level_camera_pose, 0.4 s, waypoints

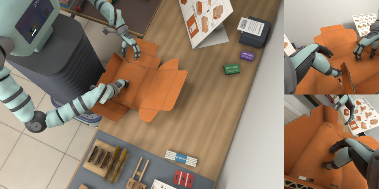R -215 1197 463, 0 100 0, 64 0 77, 44, tips 13 11 105, 18 68 105, 4 67 105. L -166 1141 616, -8 74 -67, -88 27 40, 55, tips 13 -5 105, 18 -72 106, 3 -72 105. Base. Camera 1212, -9 94 34, 100 9 0
R446799366500600500564500577044t500500500i500500500m500500500 L458785404492574433412527540055t500500500i500500500m500500500 B500500500

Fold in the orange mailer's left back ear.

R446801366500600500564500577043t500502499i501500500m500502500 L468783410483571432409515539054t499498500
